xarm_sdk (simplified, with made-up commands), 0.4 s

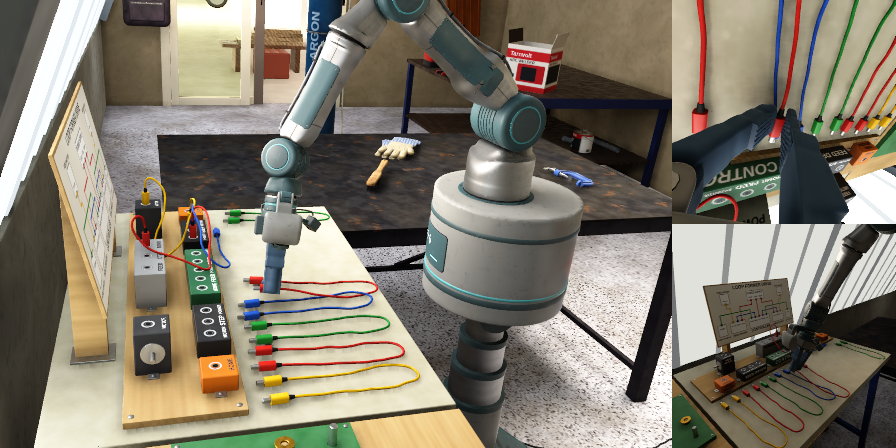R 559 249 39, 10 36 -93, -1 93 36, 11. Base. Camera 630 1396 655, -15 -91 -38, -99 13 7
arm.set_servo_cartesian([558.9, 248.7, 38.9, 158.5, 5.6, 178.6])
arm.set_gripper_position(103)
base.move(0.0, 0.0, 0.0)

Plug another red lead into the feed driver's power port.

arm.set_servo_cartesian([553.0, 287.0, 61.4, 163.4, 6.0, 202.3])
arm.set_gripper_position(0)
base.move(-0.1, 0.0, 0.0)
